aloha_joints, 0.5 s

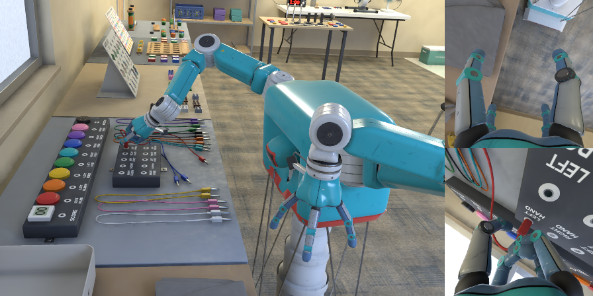R joints 98 73 -113 113 41 -65 23, 559 -401 853, 63 -38 -67, 51 86 0, 34, tips 0 -22 120, -12 0 96, 0 25 124, 17 0 76. L joints 94 129 -68 131 -59 100 -94, 234 458 1025, 0 0 -100, -50 -87 0, 126, tips 0 73 123, 73 0 123, 0 -73 123, -73 0 123. Torso joints 341. Base. Camera 577 1105 1506, -22 -89 -41, -98 21 6
[1.645, 2.254, -1.180, 2.289, -1.022, 1.744, -1.636, 1.00, 0.000, 0.073, 0.123, 0.073, 0.000, 0.123, 0.000, -0.073, 0.123, -0.073, 0.000, 0.123, 1.719, 1.274, -1.971, 1.981, 0.714, -1.141, 0.404, 0.27, 0.000, -0.022, 0.120, -0.012, 0.000, 0.096, 0.000, 0.025, 0.124, 0.017, 0.000, 0.076, 0.341, 0.000, 0.000, 0.000]

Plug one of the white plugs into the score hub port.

[1.644, 2.255, -1.181, 2.289, -1.023, 1.743, -1.636, 1.00, 0.000, 0.073, 0.123, 0.073, 0.000, 0.123, 0.000, -0.073, 0.123, -0.073, 0.000, 0.123, 1.723, 1.276, -1.969, 1.992, 0.715, -1.149, 0.407, 0.15, 0.000, -0.018, 0.117, -0.018, 0.000, 0.084, 0.000, 0.015, 0.123, 0.017, 0.000, 0.080, 0.341, 0.000, 0.000, 0.000]
